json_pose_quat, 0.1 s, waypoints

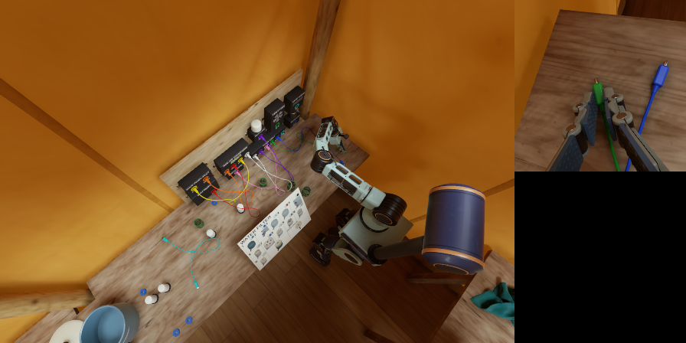R 415 -337 26, -49 -24 -84, -45 89 0, 12. Base. Camera 200 582 1453, 32 -25 -91, -68 -73 -3
{"arm": {"position": [0.415, -0.337, 0.026], "rotation": [0.277, 0.221, -0.933, 0.065], "gripper": 0.012}, "base": [0.000, 0.000, 0.000]}

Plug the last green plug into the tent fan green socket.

{"arm": {"position": [0.410, -0.321, 0.106], "rotation": [0.275, 0.267, -0.920, 0.077], "gripper": 0.000}}
